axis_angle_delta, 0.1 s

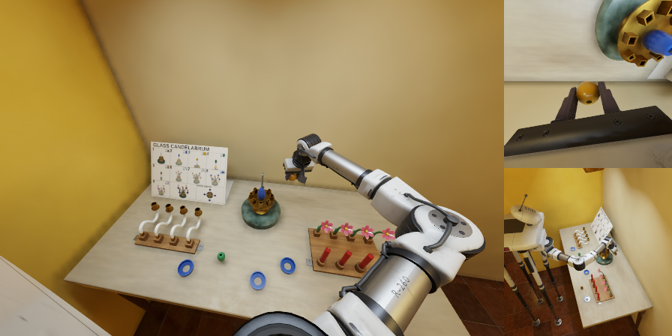R 853 77 982, 30 18 -94, -50 87 0, 38. Base. Camera 250 32 1483, 73 29 -62, 37 -93 0

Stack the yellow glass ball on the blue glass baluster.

position: -3.7 3.1 4.4; rotation: -0.02 0.05 1.00 9.5; gripper: 0.0
